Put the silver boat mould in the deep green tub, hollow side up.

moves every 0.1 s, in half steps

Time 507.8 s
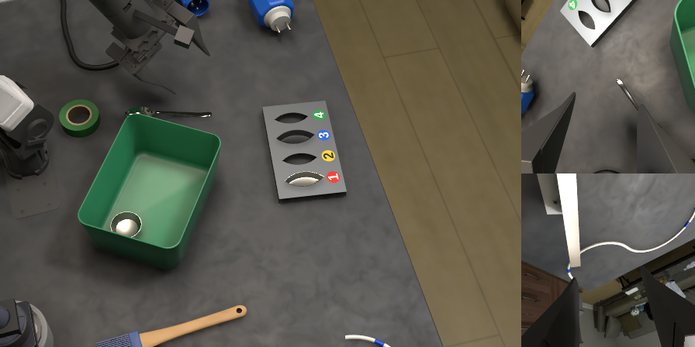C557 R528739307547586518511474596075 L483741455550587498436535432075

hold
L503492498503508501500
L511480491508520502500
L523466484515536502500
L534458475521550504500
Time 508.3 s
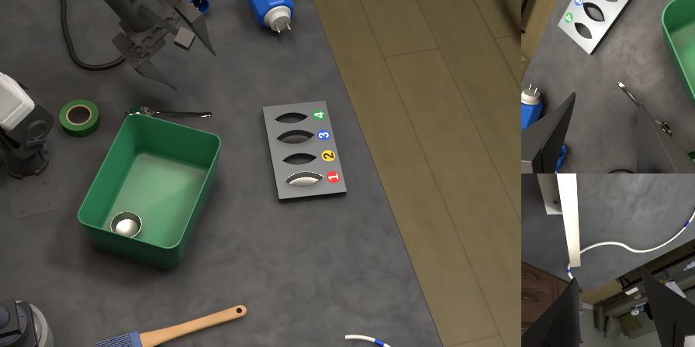C557 R528739307547586518511474596075 L486736452548588496425538445075

L540460466524556504500
L546470460525560506500
L548482456525560506500
L552490454525560506496
L554498450525560506500
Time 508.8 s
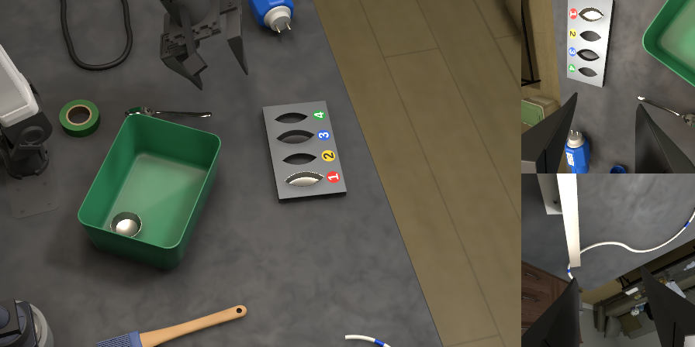C557 R528739307547586518511474596075 L497731442541591491409541497071

L557506451525560506492
L557514451525560506500
L556520449525560506491
L554526450525560506500
L552530454525560506492
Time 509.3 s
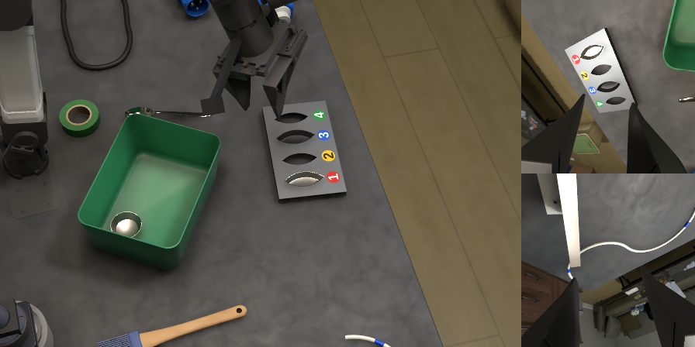C557 R528739307547586518511474596075 L511735430533594491419533549046

L551534457525560506500
L549538458525560506497
L543542462525560506500
L538544467525560506500
L533546473526560508500
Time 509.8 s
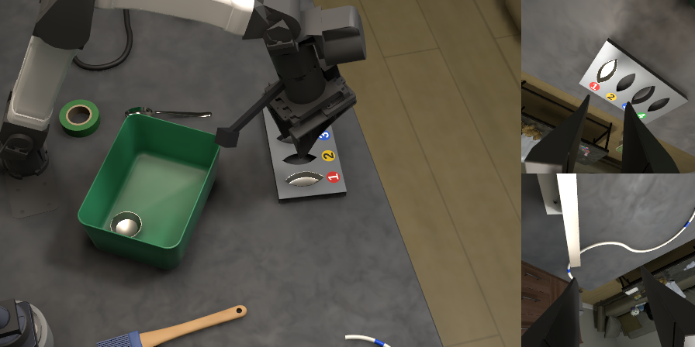C557 R528739307547586518511474596075 L522744421526596496454516587043

L527546479526560508500
L519540486522552505500
L512530493516542504500
L506518499511526503500
L506510499
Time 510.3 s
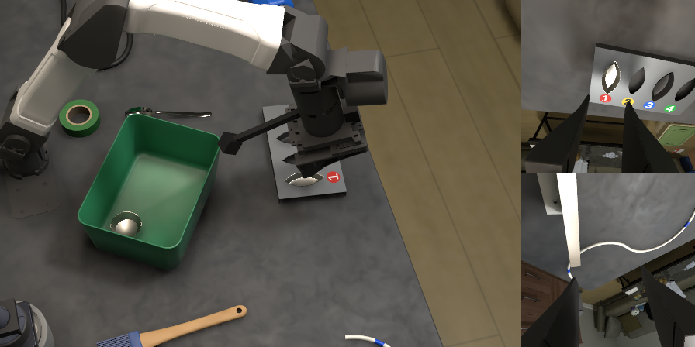C557 R528739307547586518511474596075 L525750419523597501485502599043

hold
L503506498
hold
L502516499500500504500
L499532503498500508500
L498546504496498509500
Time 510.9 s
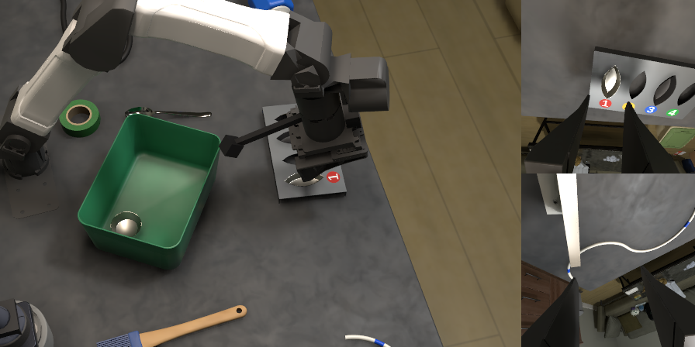C557 R528739307547586518511474596075 L525754420520598501485502599043

L498552504495498510500
L498552508496498509500
L500550507
L500542504
L499534503
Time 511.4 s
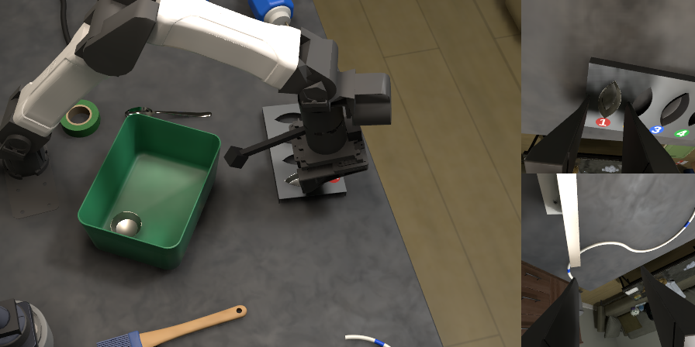C557 R528739307547586518511474596075 L526762420517599499484503599043

L499524503
hold
hold
L497520502498498504480
hold
L498520504
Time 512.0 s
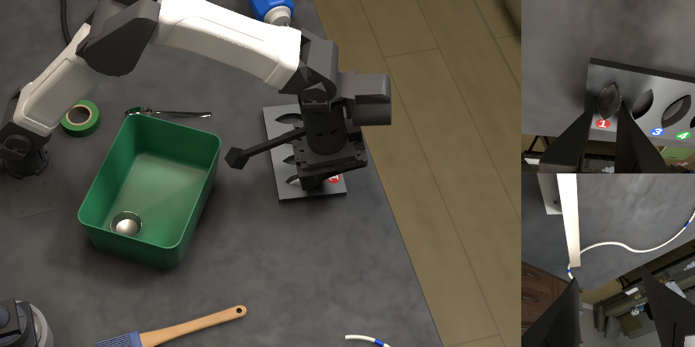C557 R528739307547586518511474596075 L526762420517599498484504599025

hold
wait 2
L496492505
L495464503501504502500
L495434503501520497500
L494410501498540489500
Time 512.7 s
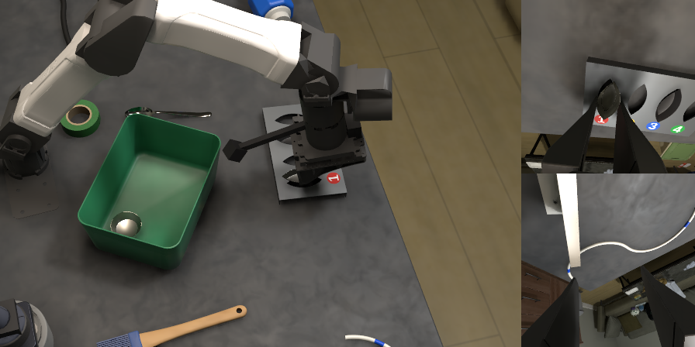C557 R528739307547586518511474596075 L524758420515599498489504599025

L490398499498552482500
L484398496499556479500
L471412494500558481500
L454428490501562486500
L437446489502562492500
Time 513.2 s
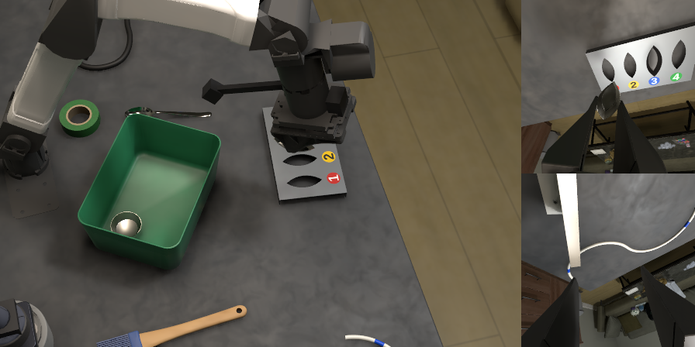C557 R528739307547586518511474596075 L519738420524596489535502594025

L427460488504560495500
L418472489504560500500
L412480490504560500500
L410490492503560501500
L408496491504560502500
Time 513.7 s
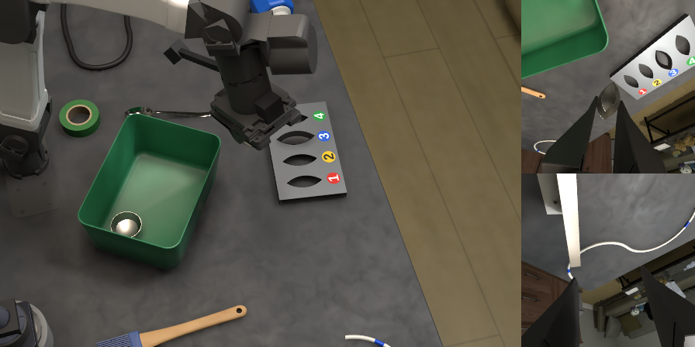C557 R528739307547586518511474596075 L500732418519597482576498565025

L408504491503562505500
L409510490503562505500
L415516491501560506500
L422520491500562504500
L430526493500562504500
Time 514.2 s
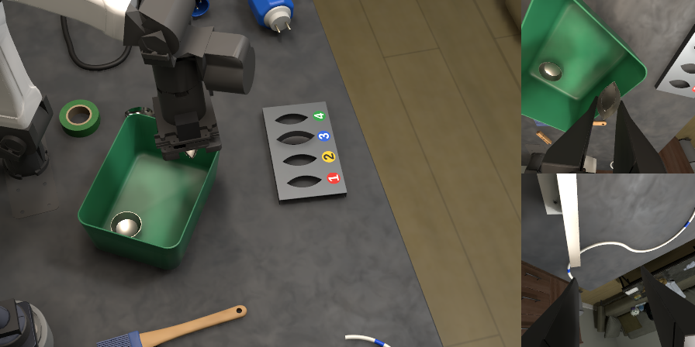C557 R528739307547586518511474596075 L482734417506598479597499524025

L442526493499558503500
L456524494499548503500
L472518496498534501500
L484512496498520501500
hold
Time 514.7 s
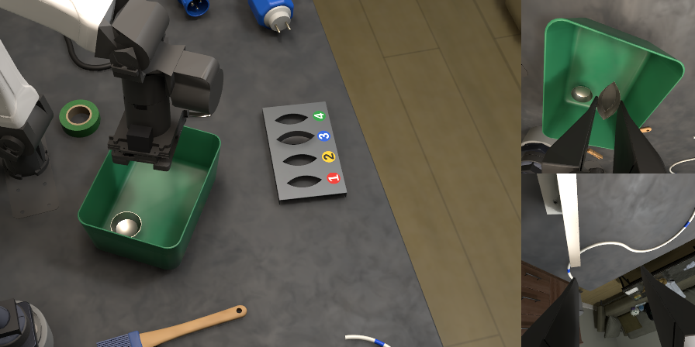C557 R528739307547586518511474596075 L472740416496598479599501484025

hold
L496500498
L496504498
L496530498
L495558496
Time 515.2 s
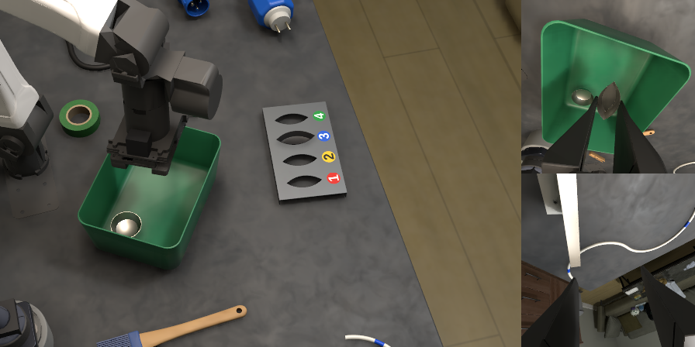C557 R528739307547586518511474596075 L472744416495598479599502483025

L497582495
L500592496499502498500
L498582497
L496566498
L496548498
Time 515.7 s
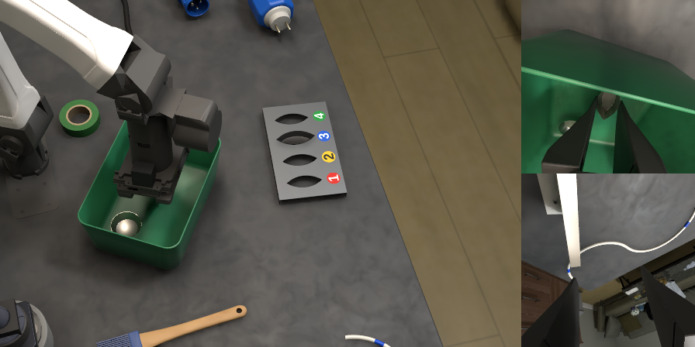C557 R528739307547586518511474596075 L472762416497598479599500483025

L495534499
L495520499
hold
hold
L496510498499502503517
hold
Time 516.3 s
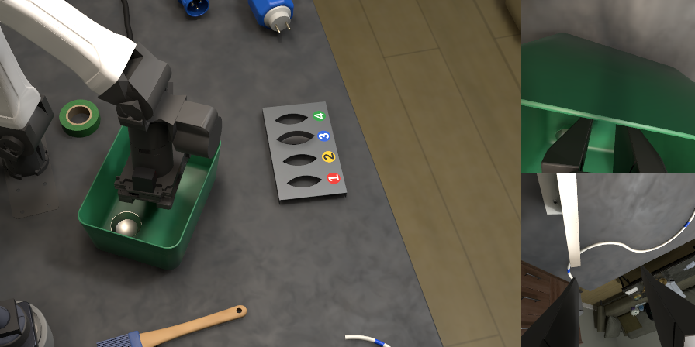C557 R528739307547586518511474596075 L472764416496598479599500483031

hold
hold
L497492499
L497466499
L502434499497502495504
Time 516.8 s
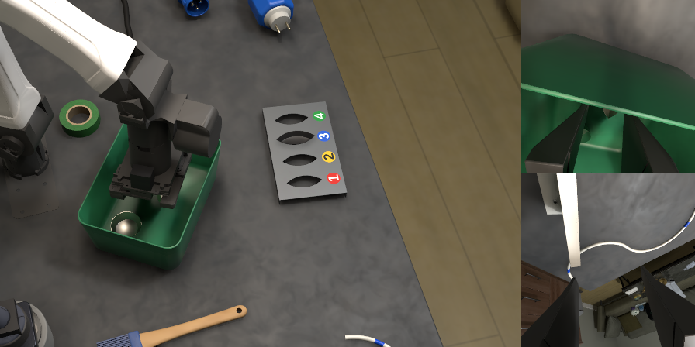C557 R528739307547586518511474596075 L470761417494598479598503483042

L511410498494502483500
L511406503492502472520
L509414506492500467500
L506426513491500466509
L508432516491500466500
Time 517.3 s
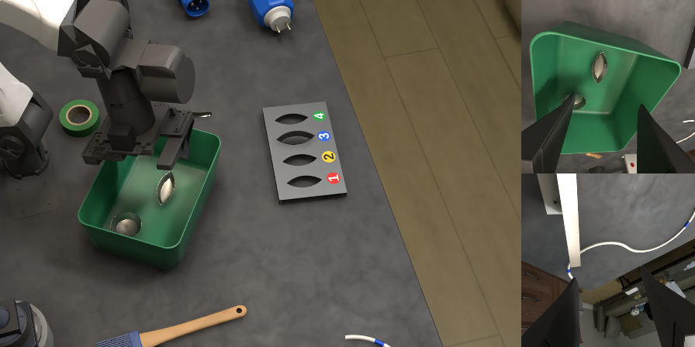C557 R528739307547586518511474596075 L473742418517595473596478483075

L508434521491500463500
L508436521492500465500
L506442522492500467500
L506454522492500472500
L505468516495500480500
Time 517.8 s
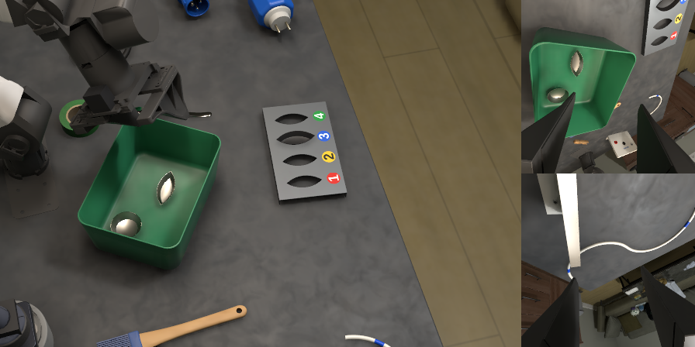C557 R528739307547586518511474596075 L474729423541586468587453485075

L502482508
L501492502
hold
hold
hold
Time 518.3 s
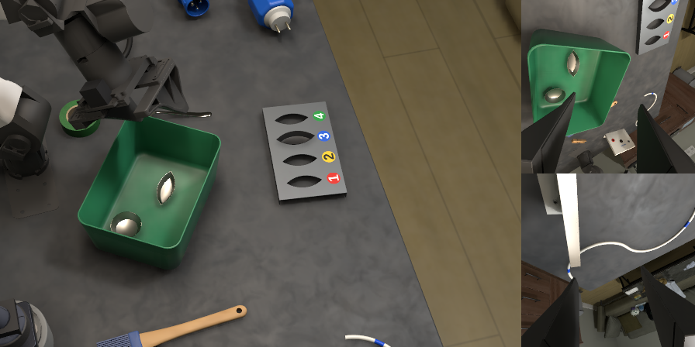C557 R528739307547586518511474596075 L474728424542585468586451486075

hold
hold
hold
hold
hold
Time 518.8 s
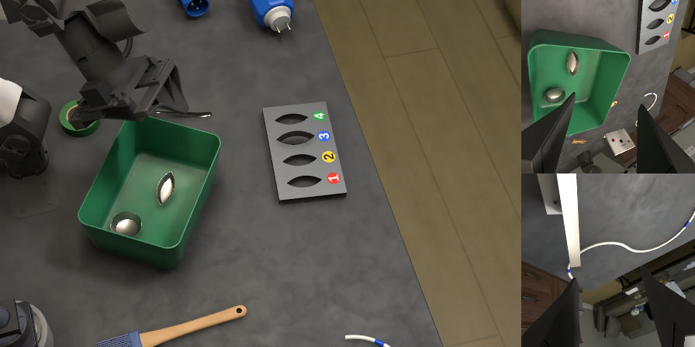C557 R528739307547586518511474596075 L474728424542585468586451486075

done
